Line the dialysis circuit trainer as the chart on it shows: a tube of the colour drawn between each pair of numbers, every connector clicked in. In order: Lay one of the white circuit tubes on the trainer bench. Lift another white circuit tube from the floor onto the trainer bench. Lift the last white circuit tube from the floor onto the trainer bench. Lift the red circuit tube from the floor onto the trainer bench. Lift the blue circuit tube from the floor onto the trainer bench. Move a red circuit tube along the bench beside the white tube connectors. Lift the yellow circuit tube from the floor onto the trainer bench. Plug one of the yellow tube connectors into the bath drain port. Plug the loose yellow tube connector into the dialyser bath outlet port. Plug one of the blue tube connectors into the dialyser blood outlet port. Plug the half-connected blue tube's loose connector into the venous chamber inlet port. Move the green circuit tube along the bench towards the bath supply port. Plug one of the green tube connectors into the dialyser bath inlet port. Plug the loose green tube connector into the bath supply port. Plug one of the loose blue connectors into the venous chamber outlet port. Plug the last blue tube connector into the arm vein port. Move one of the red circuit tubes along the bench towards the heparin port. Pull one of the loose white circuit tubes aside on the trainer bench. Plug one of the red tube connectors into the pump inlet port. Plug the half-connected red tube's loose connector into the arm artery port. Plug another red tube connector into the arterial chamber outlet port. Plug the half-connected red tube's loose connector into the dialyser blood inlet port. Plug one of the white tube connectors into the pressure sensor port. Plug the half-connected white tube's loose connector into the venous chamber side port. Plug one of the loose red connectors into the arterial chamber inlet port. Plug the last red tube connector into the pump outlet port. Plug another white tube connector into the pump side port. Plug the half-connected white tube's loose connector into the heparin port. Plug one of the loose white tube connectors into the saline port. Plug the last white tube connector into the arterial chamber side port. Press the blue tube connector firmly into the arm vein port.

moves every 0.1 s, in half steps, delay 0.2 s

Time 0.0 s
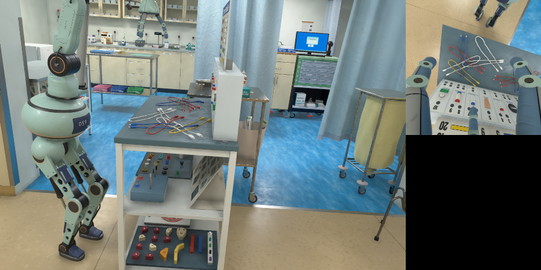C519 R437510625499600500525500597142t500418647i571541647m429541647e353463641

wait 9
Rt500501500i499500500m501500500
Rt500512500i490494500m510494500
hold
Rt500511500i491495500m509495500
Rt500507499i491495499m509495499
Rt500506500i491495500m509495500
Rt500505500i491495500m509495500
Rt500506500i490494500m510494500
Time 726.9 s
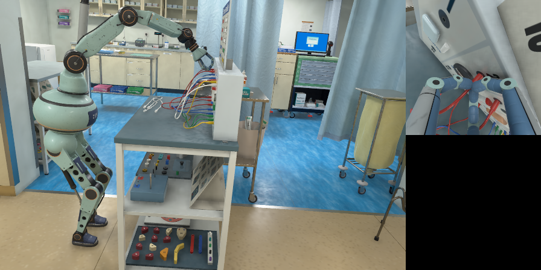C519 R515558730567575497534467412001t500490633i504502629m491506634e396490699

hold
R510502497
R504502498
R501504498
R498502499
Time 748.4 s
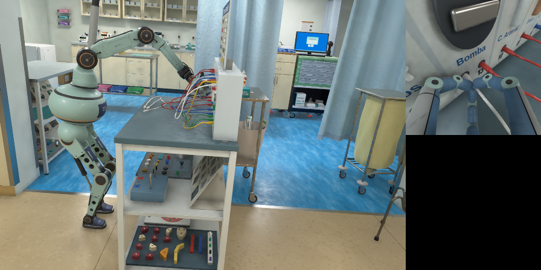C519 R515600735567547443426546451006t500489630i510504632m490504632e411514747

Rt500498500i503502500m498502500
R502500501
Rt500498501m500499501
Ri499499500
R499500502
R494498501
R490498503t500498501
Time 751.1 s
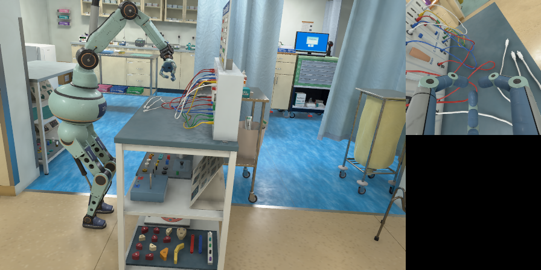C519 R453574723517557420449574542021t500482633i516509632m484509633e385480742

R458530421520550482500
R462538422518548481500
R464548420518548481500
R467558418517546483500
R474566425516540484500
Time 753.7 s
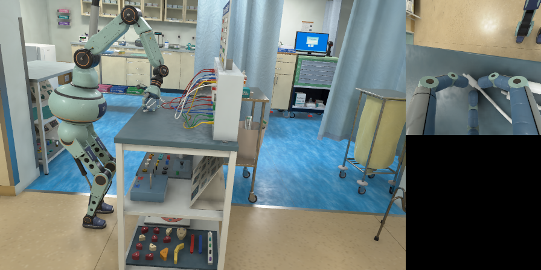C519 R426616676475582448535558574021t500482633i516509632m484509633e398489714

Ri500502501m501502500
hold
Rt500505500i496500501m505499500
R500504500i496499501
Rt500505499m505499500
R500506500t500500499i495499500m505498500
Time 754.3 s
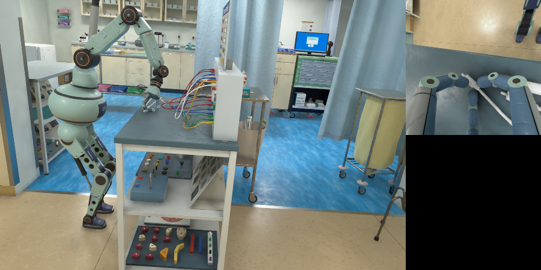C519 R426616676476582448535557574017t500484633i515507632m485507633e398489714

Ri495498500m505498500
R500506503i495498500
Ri495499500m500501500
R500506500t500503499i495500497m505499497
R498504499t500504498i495500496m506499496
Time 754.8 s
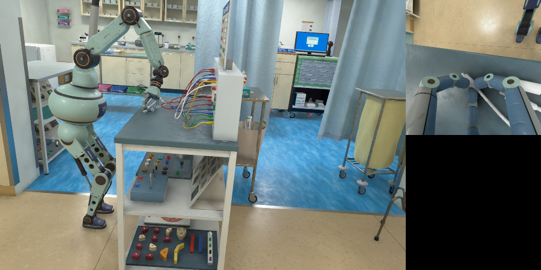C519 R426616677476582448535557574009t500484632i510503633m490504633e399489714

R501498498i495499496
R501490498
R502478501
R502470504t500502500i494498496m507498496
R505464506t500503499i493498495m508497495
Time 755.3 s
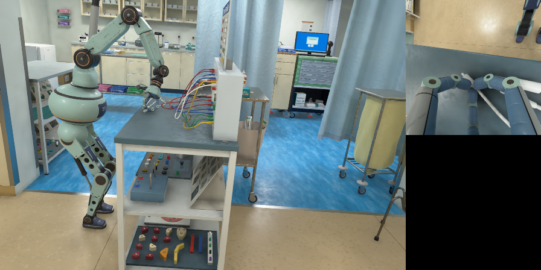C519 R426614677475582448535557574007t500487630i510504633m490504633e397487714

R509462509i492497495m509497495
R510468510t500504499i491497494m510496494
R509476509i490496493m510496493
R507488505t500504498i489496492m511495492
Rt500504498i488495492m512495491
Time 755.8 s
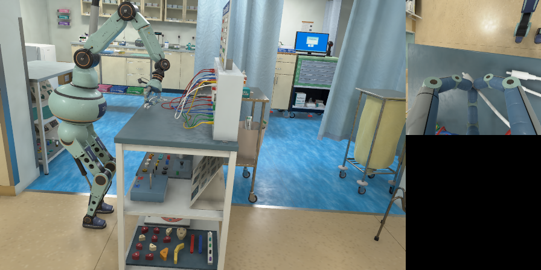C519 R428605679476582448535557574005t500489630i510504633m490504633e393483716

Rt500504498i487495491m513494491
Rt500503499i487495491m513495491
R499498502t500504499i486495490m514495490
R500486500t500505498i485495489m515495489
R500470500
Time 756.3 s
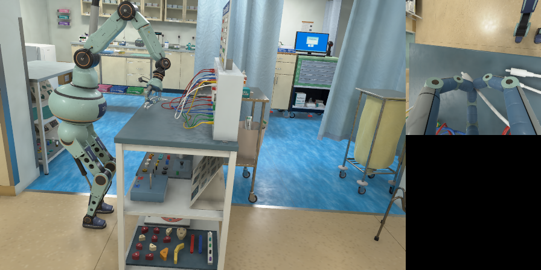C519 R428605679475582448535557574002t500492629i509502633m491502633e393483716

R500452503499496502500i485494489m515494489
R503434510498492503500
R507416517495486507500
R510404524493480510500
R515400535491472513500
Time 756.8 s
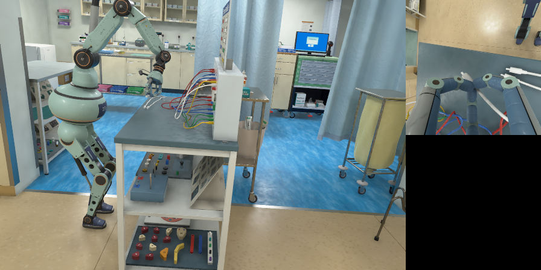C519 R429590681477580445529559575002t500492629i509502633m491502634e384476718

R520404544490470515500
R528408554490466515500
R532418559488466516500
R535426564488464516500
R539434569488462516500
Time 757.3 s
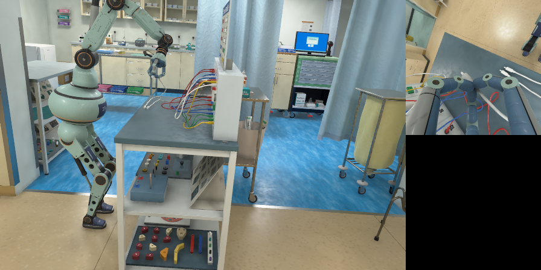C519 R435564693485572433499568573002t500492629i509502634m491502634e374469724

R542444572487462518500
R546452577487460518500
R551464580486460517500
R554474580486460517500
R556484579487460518500
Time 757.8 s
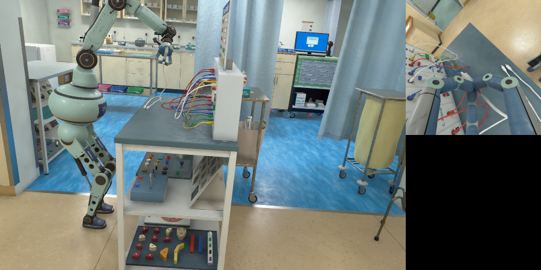C519 R447549713501563422463572558002t500492629i509502634m491502634e374471732

R556492579487458518500
R558502578487458518500
R559512576488458516500
R561522573488458516500
R561532570488458516500
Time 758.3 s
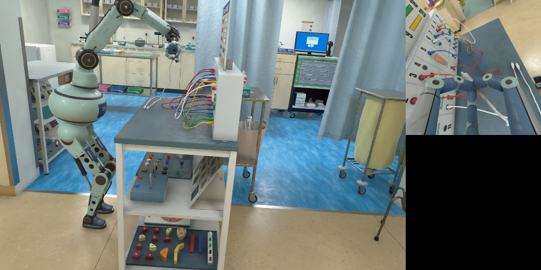C519 R461547732519556419436569533002t500492629i509502634m491502634e380476741

R563542567488458516500
R560552560488460516500
R561564556488460516500
R558572549490460515500
R557580541490462515500
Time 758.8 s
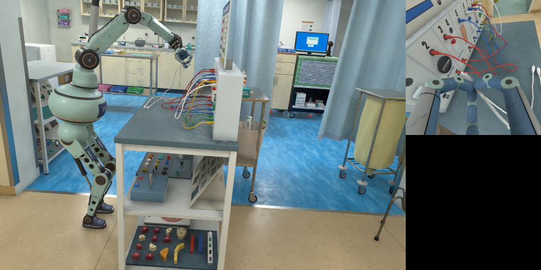C519 R480559752541552425419558496002t500492629i509502634m491502634e390489753

R556588532491464513500
R554594521491464513500
R554598511492466511500
R553592498493472510500
R551578490496478509500
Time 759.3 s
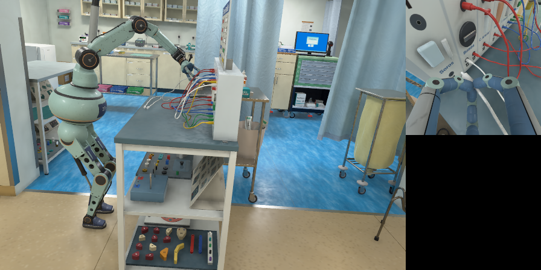C519 R495582760557551436418545464002t500492629i509502634m491502634e399503759

R551558487498486506500
R548534488499492502500
R537516492
R525506496
R514502498
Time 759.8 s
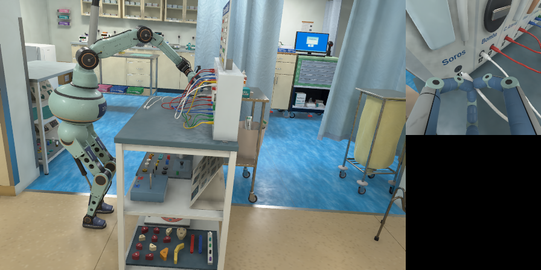C519 R508595758561552441421540453002t500492629i509502634m491502634e407515758

R506500499
hold
R500500500500498500500
R500500500
hold
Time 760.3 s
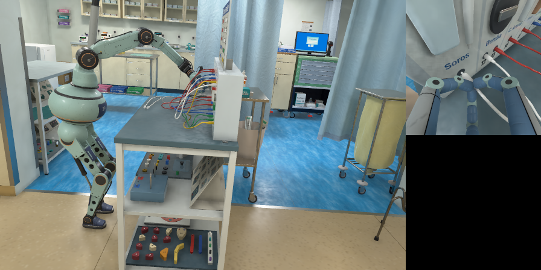C519 R510596758562552441421540453002t500492629i509502634m491502634e407516758

hold
R500504500
R500508500502502501500
R501510498
R502512497499504502500
R505514496499506504500
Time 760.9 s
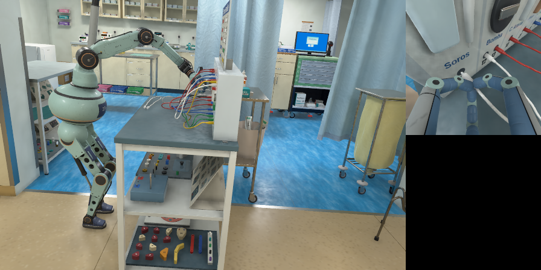C519 R510597758561553441421540453002t500492629i509502634m491502634e408517758

R507514497499506504500
R508510499500504503500
R511508498500504503500
R513504499
R513504499
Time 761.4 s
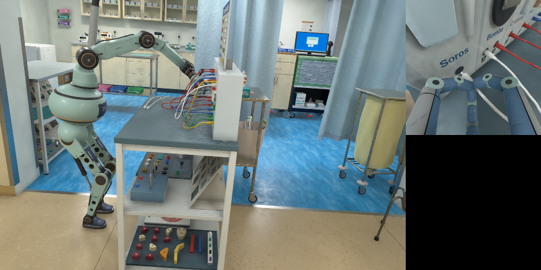C519 R511600757557554439418537457002t500492629i509502634m491502634e410523759

R508500499
R506500499
R506500499
hold
hold
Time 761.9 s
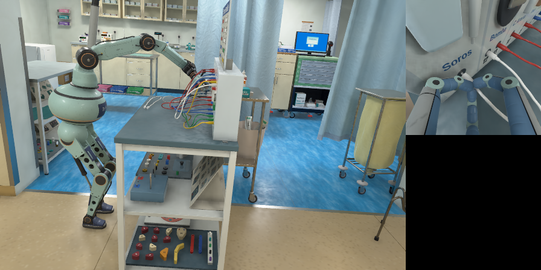C519 R513600757556555438417537458002t500492629i509503634m491502634e410525759

R507502500500494493500
R511502498499490487500
R516502499499490487500t500505498i484493488m516493488
R518500498500490490500m516493488
R518500498500492493500
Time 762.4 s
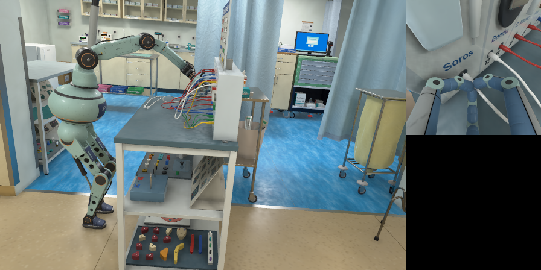C519 R514601757563551441422542453002t500493629i509504634m491503634e410524758

R516502499501494496500m517492487
hold
hold
R508500499
R503500500
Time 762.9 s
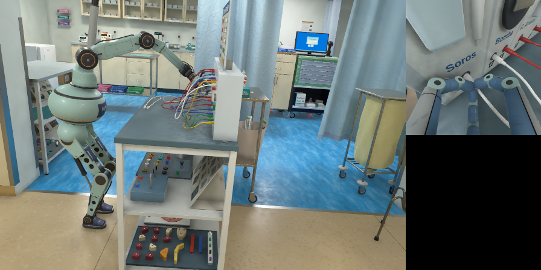C519 R515600757567549443426545450002t500494629i509504634m491504634e410522758

R500502500t500504497
R498502499
R498500499
hold
R500500500
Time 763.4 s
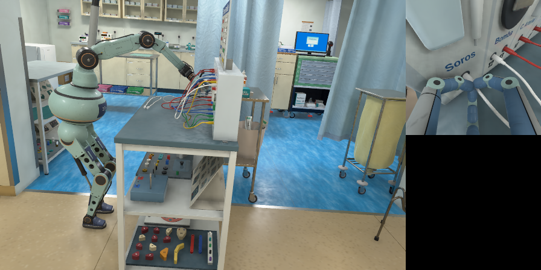C519 R515600757567548444426545450002t500493630i509503634m491503634e410521757

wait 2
Rt500501499i489496491m511496491
R502500501t500494501i499502496m501502496
Rt500490503i506506498m494506498
Rt500490503i507507499m493507499
Rt500491503i508507500m492507500
Rt500496501i504503501m496503501
